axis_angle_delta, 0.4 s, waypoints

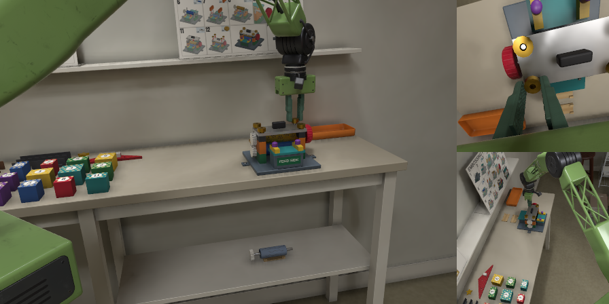R 980 -78 114, 0 0 -100, -71 70 0, 24. Base. Camera -22 -498 382, 79 53 -32, 54 -84 -5

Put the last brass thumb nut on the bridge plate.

position: 0.0 -0.1 -0.1; rotation: 0.00 0.01 -1.00 36.2; gripper: 3.4
base: 0.0 0.0 0.0
